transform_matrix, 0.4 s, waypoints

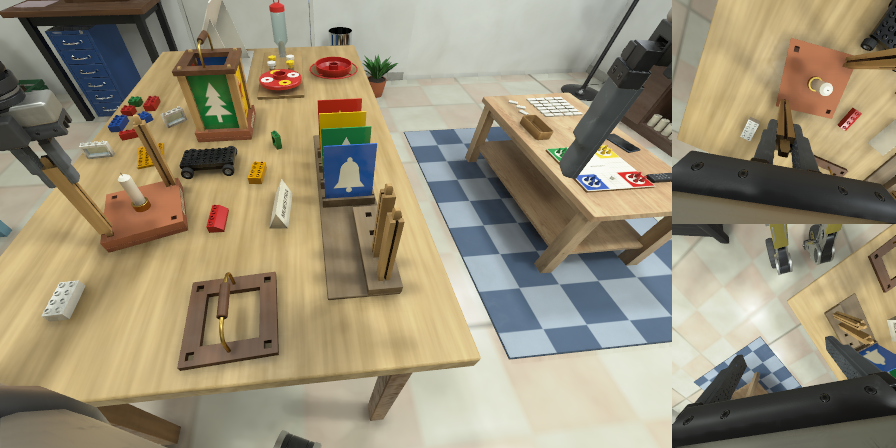R 366 -171 1111, 0 0 -100, 0 100 0, 110. L 357 547 954, 0 -1 -100, 63 -77 0, 20. Base. Head 16 48. Camera 116 22 1259, 64 18 -74, 28 -96 0
right matrix: -1.000 0.000 0.000 0.366 0.000 1.000 0.001 -0.171 0.000 0.001 -1.000 1.111; gripper: 0.110
left matrix: 0.773 0.635 -0.003 0.357 0.635 -0.773 -0.006 0.547 -0.006 0.002 -1.000 0.954; gripper: 0.020
base: 0.000 0.000 0.000
head: 0.279 0.838

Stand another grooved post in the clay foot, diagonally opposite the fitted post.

left matrix: 0.774 0.633 0.000 0.357 0.633 -0.774 -0.002 0.547 -0.001 0.001 -1.000 0.936; gripper: 0.012
